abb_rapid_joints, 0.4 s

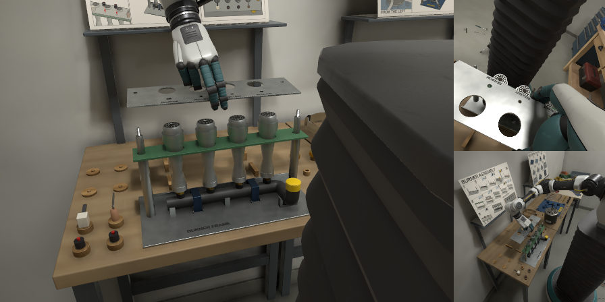R joints -8 73 99 103 -99 -92, 257 -471 210, -18 -13 -98, -27 96 -8, 72, tips 16 4 124, 23 96 125, 6 87 125, -10 43 56, -22 42 51. Torso joints 462. Base. Camera 203 160 393, 4 -90 -44, -100 -4 -2
MoveAbsJ [-7.7,73.3,98.6,103.2,-99.0,-91.7], vmax, fine, tool0;
g_MoveTo 72.0;
Set_thumb [15.9,4.4,124.2];
Set_index [22.8,96.0,124.8];
Set_middle [6.1,86.8,124.6];
Set_ring [-10.5,43.3,55.7];
Set_little [-21.9,41.9,51.0];
Set_torso [462.4];
Set_base [0.0,0.0,0.0];

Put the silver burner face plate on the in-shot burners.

MoveAbsJ [-13.2,76.5,108.1,110.8,-92.5,-86.7], vmax, fine, tool0;
g_MoveTo 57.0;
Set_thumb [17.1,38.2,120.1];
Set_index [20.9,70.1,124.8];
Set_middle [6.1,74.8,124.6];
Set_ring [-10.7,43.7,55.4];
Set_little [-21.5,41.9,51.0];
Set_base [-0.1,0.1,0.0];
